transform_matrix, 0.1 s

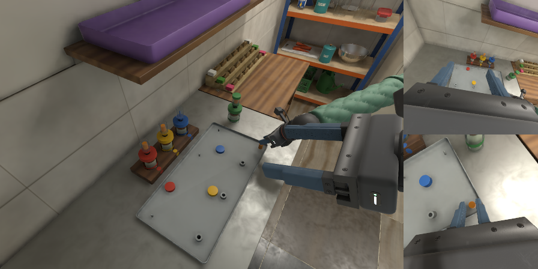R 703 -404 61, 57 -15 -81, -25 -97 0, 23. L 605 7 487, 88 -3 -47, -3 -100 1, 75. Base. Camera 599 232 725, 37 -57 -73, -84 -54 -1
right matrix: 0.783 -0.255 0.568 0.703 -0.204 -0.967 -0.153 -0.404 0.588 0.004 -0.809 0.061; gripper: 0.023
left matrix: 0.473 -0.035 0.880 0.605 -0.009 -0.999 -0.034 0.007 0.881 0.008 -0.473 0.487; gripper: 0.075
base: 0.000 0.000 0.000

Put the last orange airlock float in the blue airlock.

right matrix: 0.782 -0.263 0.566 0.703 -0.211 -0.965 -0.157 -0.404 0.587 0.003 -0.810 0.054
left matrix: 0.473 -0.035 0.881 0.605 -0.009 -0.999 -0.034 0.007 0.881 0.008 -0.473 0.487
